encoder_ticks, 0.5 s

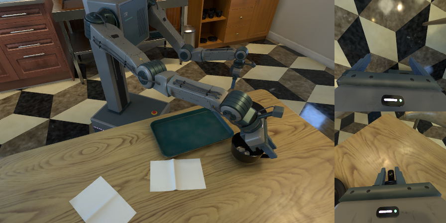R joints 74 21 25 26 -61 -29, 926 -495 812, 68 7 -73, 11 -99 0, 26. L joints 43 0 60 0 -103 0, 724 239 575, 0 0 -100, 0 -100 0, 110. Torso joints 510. Camera 789 -983 1330, -32 68 -67, 91 41 -2
2891,2290,2333,2340,1354,1716,26,2541,2047,2727,2047,878,2048,110,510

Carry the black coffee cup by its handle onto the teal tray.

2872,2296,2371,2346,1335,1723,0,2541,2047,2727,2047,878,2048,110,510
